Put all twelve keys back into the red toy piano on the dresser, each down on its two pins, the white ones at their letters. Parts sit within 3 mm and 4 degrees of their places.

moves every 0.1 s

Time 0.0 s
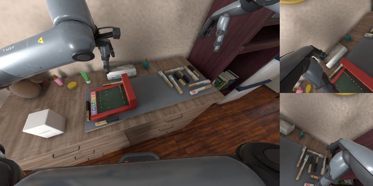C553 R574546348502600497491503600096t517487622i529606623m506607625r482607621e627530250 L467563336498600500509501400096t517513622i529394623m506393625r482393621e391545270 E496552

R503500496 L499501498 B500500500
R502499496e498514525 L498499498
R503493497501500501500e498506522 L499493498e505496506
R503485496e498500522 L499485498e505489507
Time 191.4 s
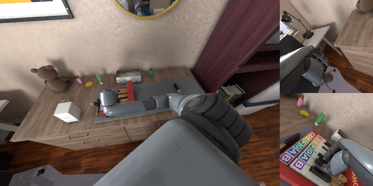C553 R453643336502600503481497598007t517535624i524558625m506558624r486543556e543606310 L348619226499600501590502456023t517473624i525433625m506433625r486432621e411569131 E462552

L498502500
hold
R498501500500501499500
hold
hold
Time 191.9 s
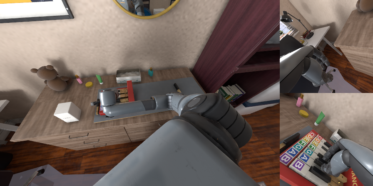C553 R454643337502600503482497598007t517535624i524558625m506558624r486543556e543606310 L348619226499600501590501456023t517473624i525433625m506433625r486432621e411569132 E462552

hold
R498502500499501501500
hold
hold
Rt503520493i499487495m500491496
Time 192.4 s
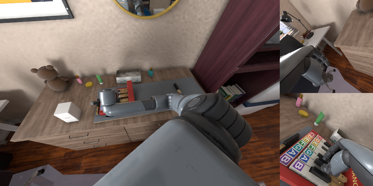C553 R453643337501600503482498598007t517535624i524558625m506558624r486543556e543606310 L348619226499600501590501456023t517473624i525433625m506433625r486432621e411569132 E462552

Rt501508497i500495498m500496498
Rt500499500i500501500m500501500 L498502500
Rt500499500
R498502499500500500500t500499500i500502500m500502500
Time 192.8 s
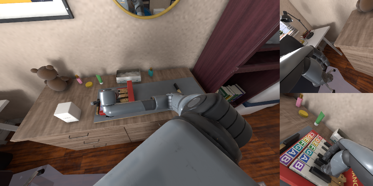C553 R453643337501600503482498598011t517532624i525559625m506560625r486543556e543606310 L348619226499600501590501456023t517473624i525433625m506433625r486432621e411569132 E462552

Rt500499500i500502500m500502500
Rt500497500i500504500m500504500
Rt500497500m500503500
Ri500502500m500501500
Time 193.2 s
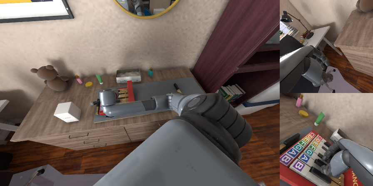C553 R453643337501600503482497598017t517530624i525563625m506563625r486543556e543606310 L348619226499600501590501456023t517473624i525433625m506433625r486432621e411569132 E462552

Rm500499500
hold
hold
Rt500498500
hold
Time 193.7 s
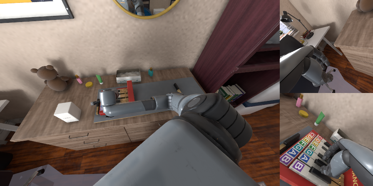C553 R453643337501600503482497598017t517530624i525563625m506562625r486543556e543606310 L348619226499600501590501456023t517473624i525433625m506433625r486432621e411569132 E462552

R499501500
R499497499
R499493499
R501484501500501500500t500501500i500501500r500499502
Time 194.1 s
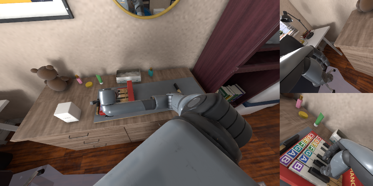C553 R454640336501600503482497598018t517528624i525563625m506562625r486543556e543606310 L348619226499600501590501456023t517473624i525433625m506433625r486432621e411569132 E462552

R506475502500503500500t501500500i500502500m500502500r500499505
R514471505500507500500t500499500i500503499m500503500r500499505
R524472508500511500500t500499500r500499505
R534480511499513500500i500501500r500499505e538492499
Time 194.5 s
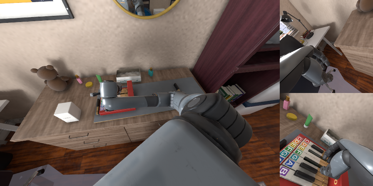C553 R460628339501600503492497600021t517528624i525566625m506565625r487541562e545604311 L348619226499600501590501456023t517473624i525433625m506433625r486432621e411569132 E462552

R540490513499514499500r500499505e546492495
R545496515500515499500e549493489
R545500515500516500500e550493485
R545502515500516500500
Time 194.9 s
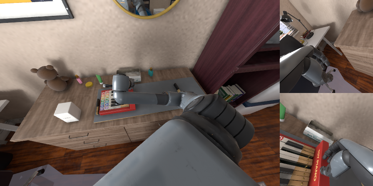C553 R482625347501600502517498598021t517528624i525566625m506565625r487540566e557603309 L348619226499600501590501456023t517473624i525433625m506433625r486432621e411569132 E462552

R545502515499515499500
R545502515499515499500
R544501515500515500500
R545501515500515500500e541489478
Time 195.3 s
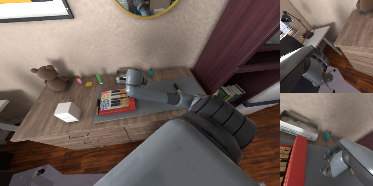C553 R503625354501600501539499592021t517528624i525566625m506565625r487540566e570601303 L348619226499600501590501456023t517473624i525433625m506433625r486432621e411569132 E462552

R545502515500515499500e537488478
R544501515500516499500e532490478
R544501515500516500500e528492477
R544501515500515500500e525493478
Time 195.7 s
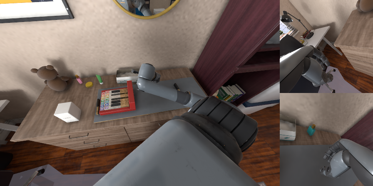C553 R524625361500600500560499580021t517528624i525566625m506565625r487540566e580599297 L348619226499600501590501456023t517473624i525433625m506433625r486432621e411569132 E462552

R544502515500515500500e522494479
R545502515500515499500e518495481
R545501515500515499500e515495484
R545501515500515500500e512495487
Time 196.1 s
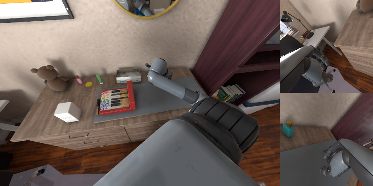C553 R545625368500600500576500564021t517528624i525566625m506565625r487540566e586597291 L348619226499600501590501456023t517473624i525433625m506433625r486432621e411569132 E462552

R544501515500515500500e509496490
R544506515500515500500e507497492
R544513515500515499500e505498495
R543521515501515499500e502500497
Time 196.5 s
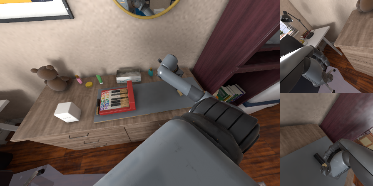C553 R565629375500600500589500545021t517528624i525566625m506565625r487540566e589596288 L348619226499600501590501456023t517473624i525433625m506433625r486432621e411569132 E462552

R540528514501515500500e499501500
R533531511500513500500
R524530508500510500500
R512524504501506499500
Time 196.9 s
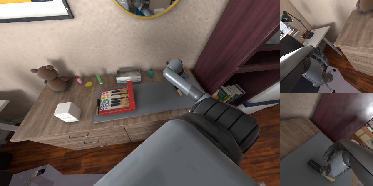C553 R579642380499600500596501529021t517528624i525566625m506565625r487540566e588598287 L347619226499600501590501456023t517473624i525433625m506433625r486432621e411569131 E462552

R503515501501503499500
R499507500
hold
R498501499
R498501499
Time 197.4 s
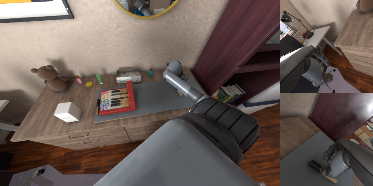C553 R580644380500600500596500527021t517528624i525566625m506565625r487540566e587599287 L348619226499600501590501456023t517473624i525433625m506433625r486432621e411569132 E462552

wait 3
R498500499
hold
R498500499
hold
hold
R498502499
R497505500
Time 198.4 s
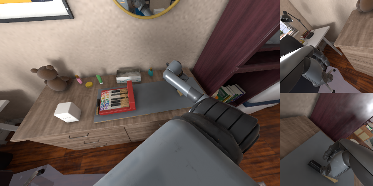C553 R580645380500600500596500527021t517528624i525566625m506565625r487540566e587599286 L348619226499600501590501456023t517473624i525433625m506433625r486432621e411569132 E462552

R497510500499500500500
R497513500
R498515499
R498515499t500502500i500498500m500498500
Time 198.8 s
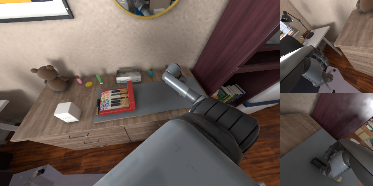C553 R579650380500600499596500527021t517528624i525566625m506565625r487540566e586600287 L348619226499600501590501456023t517473624i525433625m506433625r486432621e411569131 E462552

R498511499t500505499i500496499m500498499
R498506499t500502500i500498500m500499500
hold
hold
R498501499t500501500i500496500m500498500
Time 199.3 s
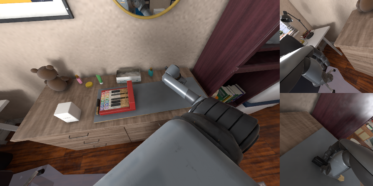C553 R579652380500600500596500527017t517530623i525564625m506564625r487540566e585601286 L348619226499600501590501456023t517473624i525433625m506433625r486432621e411569132 E462552

Rt500504500i499493499m500495500
Rm500495500
Rt500504500i499494500m500495500
Rt500499500i500499500m500495500
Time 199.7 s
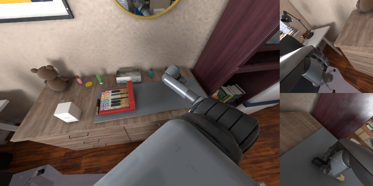C553 R579653380500600500596500527010t517532624i524558625m506559625r487540566e585601286 L348619226499600501590501456023t517473624i525433625m506433625r486432621e411569132 E462552

Rt501505499i500498499m500498499
Rt502515495i500494497m500495497r500500498
Rt503524491i499490496m500492495r500500497
Rt503524491i499489496m500490495
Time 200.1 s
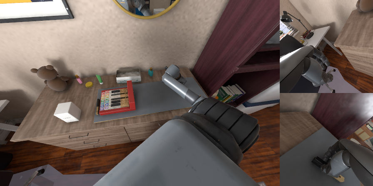C553 R579653380500600500596500527007t517534623i524558625m506558624r487541565e585601286 L348619226499600501590501456023t517473624i525433625m506433625r486432621e411569132 E462552

Ri499487495r500500497
Rt502522492r500500497
hold
Rr500500497
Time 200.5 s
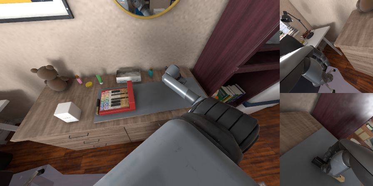C553 R579653380500600500596500527007t516535623i524558625m506558624r487541561e585601286 L348619226499600501590501456023t517473624i525433625m506433625r486432621e411569132 E462552

hold
hold
R499497499r500501498
R498491499500499500500e503493507
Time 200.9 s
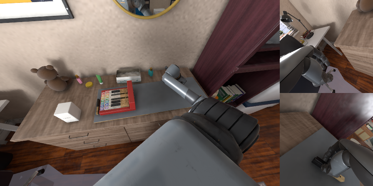C553 R579652380500600500596500527007t516535623i524558625m506558624r487541558e585601286 L348619226499600501590501456023t517473624i525433625m506433625r486432621e411569131 E462552

R496483498
R493476497500498500500r500501499
R485471495499494500500
R477468493499491499500
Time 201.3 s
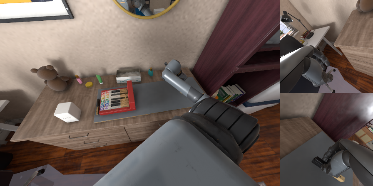C553 R575640379500600500594501533007t516535623i524558625m506558624r487542557e587599286 L347619226499600501590501456023t517473624i525433625m506433625r486432621e411569132 E462552

R468466491499489499500
R461466489499487499500e503491508
R456467488499486499500e502491510
R455468487499486499500e500493512
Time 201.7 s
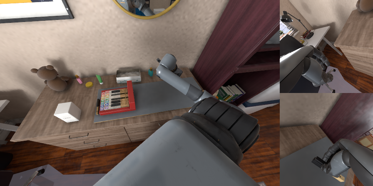C553 R559625374501600499586499551007t516535623i524558625m506558624r486542557e588596289 L348619226499600501590501456023t517473624i525433625m506433625r486432621e411569132 E462552

R454469487498485500500e497495513
R454472488498485500500e495495514
R454480488499486499500e497491514
R453487487499486499500e503483514
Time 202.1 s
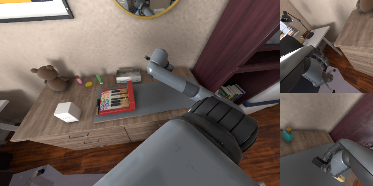C553 R539614370501600499572500569007t516535623i524558625m506558624r486542557e585594297 L348619226499600501590501456023t517473624i525433625m506433625r486432621e411569132 E462552

R456494485498487499500e503483513
R457499485497488499500e499490511
R457501486498488498500e496494510
R457502486498488498500e495495509
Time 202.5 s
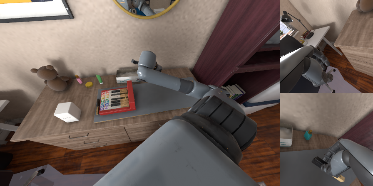C553 R520613364502600499556500583007t516535623i524558625m506558624r486542557e581589306 L348619226499600501590502456023t517473624i525433625m506433625r486432621e411569132 E462552

R457502485498488498500e494496509
R457502485498487498500e493497508
R457502486498487498500e492499507
R457503486499488498500e491501506
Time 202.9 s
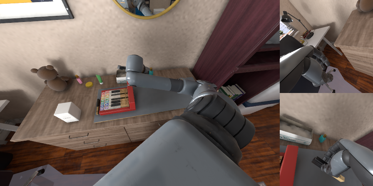C553 R501613358504600498537500593007t516535623i524558625m506558624r486542557e572588314 L348619226499600501590501456023t517473624i525433625m506433625r486432621e411569132 E462552

R457503487499488498500
R458502487498488498500
R458502487498488498500
R459503487499488498500
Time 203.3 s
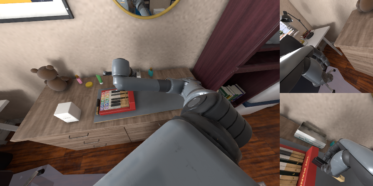C553 R482613352506600499517500599007t516535623i524558625m506558624r486542557e558590319 L348619226499600501590501456023t517473624i525433625m506433625r486432621e411569132 E462552

R458502487500488498500
R457502487499487499500
R457503488499486500500
R457506489499486501500
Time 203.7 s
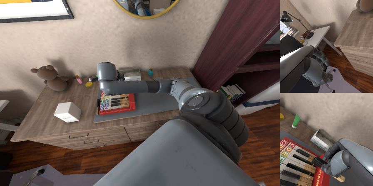C553 R465613347509600500497500600007t516535623i524558625m506558624r486542557e544591322 L348619226499600501590501456023t517473624i525433625m506433625r486432621e411569132 E462552

R462512490500488500500
R469518492500489500500
R479525494499492500500
R488529497499495501500
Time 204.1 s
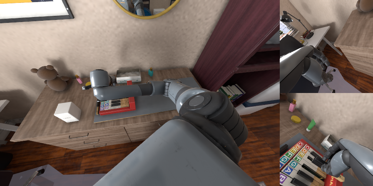C553 R454621343510600501483501598007t516535623i524558625m506558624r486542557e537593322 L348619226499600501590501456023t517473624i525433625m506433625r486432621e411569132 E462552

R494532499e526504495
R497532500e527503496
R498529500500500500500
R499526499
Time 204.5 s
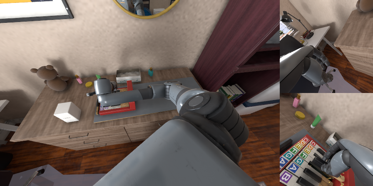C553 R453633343509600501481501598007t516535623i524558625m506558624r486542557e538595320 L348618226499600501590501456023t517473624i525433625m506433625r486432621e411569132 E462552

R499520499
R498513500
R498506500
R499503500
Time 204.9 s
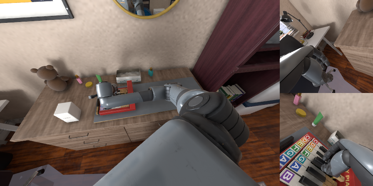C553 R453638343509600501481500598007t516535623i524558625m506558624r486542557e539597319 L348618226499600501590501456023t517473624i525433625m506433625r486432621e411569132 E462552

hold
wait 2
Rt504521492
R498502500
R498503500
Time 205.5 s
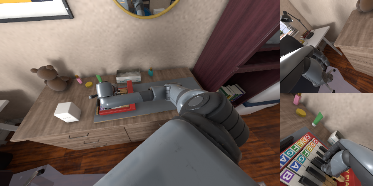C553 R453638343509600501481500598007t517535623i524558625m506558624r486542557e539597319 L348618226499600501590501456023t517473624i525433625m506433625r486432621e411569132 E462552

hold
hold
hold
R500503501500500501500
R502503502500499503500
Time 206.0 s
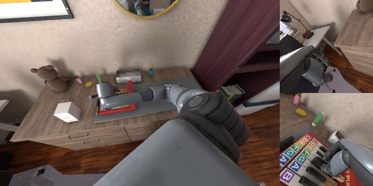C553 R453638344508600501481500598007t517535623i524558625m506558624r486542557e540597319 L348618226499600501590501456023t517473624i525433625m506433625r486432621e411569132 E462552

R501503502
R499504500
hold
hold
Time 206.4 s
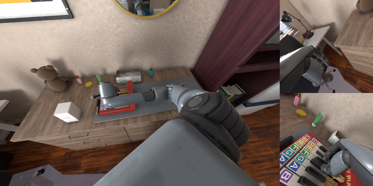C553 R454639344506600501480500598007t517535623i524558625m506558624r486542557e542597318 L348618226499600501590501456023t517473624i525433625m506433625r486432621e411569132 E462552

hold
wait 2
R499502500
R499502500500501500500
R499503500
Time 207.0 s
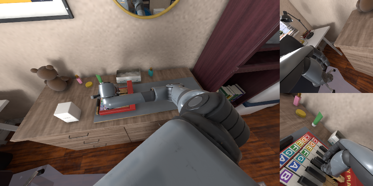C553 R454639344506600501481500598007t517535623i524558625m506558624r486542557e542597318 L348618226499600501590501456023t517473624i525433625m506433625r486432621e411569132 E462552

R499505500
R498506499
R498506499
R498506500
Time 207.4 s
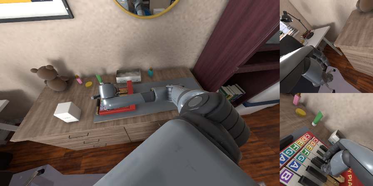C553 R454641344506600502481500598007t517535623i524558625m506558624r486542557e542598318 L348618226499600501590501456023t517473624i525433625m506433625r486432621e411569132 E462552

R499506500500500500500
R500507500500500502500t502521492i499486494
R501507500499500503500
R502507500499500504500
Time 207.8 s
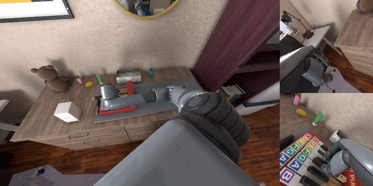C553 R454642344503600501481499598007t517535623i524558625m506557624r486542557e544599317 L348619226499600501590501456023t517473624i525433625m506433625r486432621e411569132 E462552

R499500499500500500500 L499501499500500500500
hold
hold
R498502500
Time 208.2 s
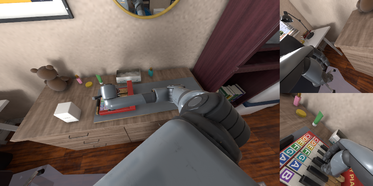C553 R454642344503600501481499598007t517535623i524558624m506558624r486542557e543598317 L348618226499600501590502456023t517473624i525433625m506433625r486432621e411569131 E462552

L498502499
hold
hold
R498501500500501501500
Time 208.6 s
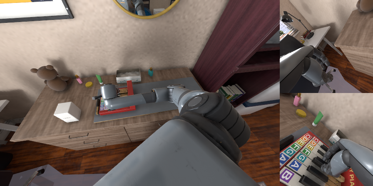C553 R454642344503600501481499598007t517535623i524558624m506558624r486542557e543598317 L347618226499600501590502456023t517473624i525433625m506433625r486432621e411569131 E462552

R498501500500502501500
R499501500499501502500
R499502500499500503500
hold
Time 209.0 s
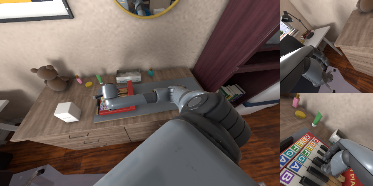C553 R454641344500600501482499598007t517535623i524558624m506558624r486542557e545599317 L348618226499600501590502456023t517473624i525433625m506433625r486432621e411569131 E462552

hold
hold
hold
R499502500
R500503500
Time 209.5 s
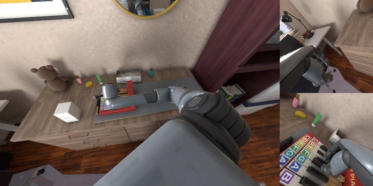C553 R454641344499600501482499598007t517535623i524558624m506558624r486542557e545599317 L348618226499600501590502456023t517473624i525433625m506433625r486432621e411569131 E462552

R500504500
R499505500
R499506500
R499506499
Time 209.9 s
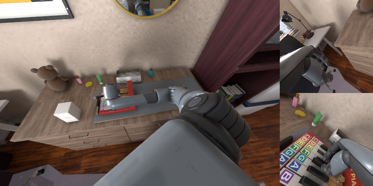C553 R454642344499600501482499598007t517535623i524558624m506558624r486542557e545599316 L348618226499600501590502456023t517473624i525433625m506433625r486432621e411569131 E462552

R498505499
R498505500
hold
hold
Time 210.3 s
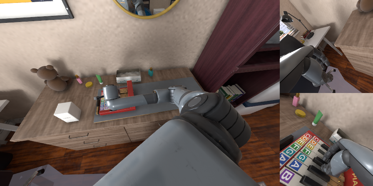C553 R454644344499600501482499598007t517535623i524558624m506558624r486542557e545599316 L348618226499600501590502456023t517473624i525433625m506433625r486432621e411569131 E462552

hold
Rt501512496i499492497m500495497
Rt500501500i500499500m500499500
Rt500499500i500501500m500501500
Rt500499500i500502500m500502500
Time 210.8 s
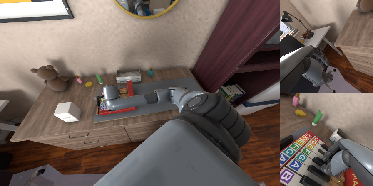C553 R454644344499600501482499598010t516532624i525559625m506559625r486542557e545599316 L348618226499600501590502456023t517473624i525433625m506433625r486432621e411569131 E462552

Rt500499500i500502500m500502500
Rt500498500i500502500m500502500
hold
hold
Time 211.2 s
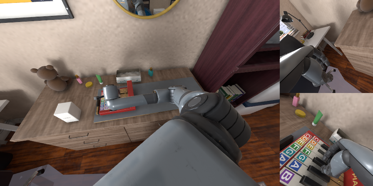C553 R454644344499600501482499598014t516531624i525561625m506561625r486542557e545599316 L348618226499600501590502456023t517473624i525433625m506433625r486432621e411569131 E462552

R499502499
hold
hold
R498502499
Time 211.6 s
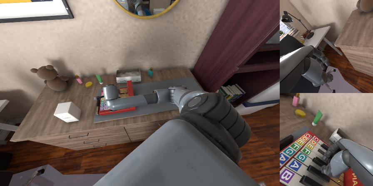C553 R454644344499600501482499598014t516531624i525561625m506561625r486542557e545599316 L348618226499600501590502456023t517473624i525433625m506433625r486432621e411569131 E462552

R498500499
R499495499
R499487499
R498478499t500501500i500501500m500501500r500499503
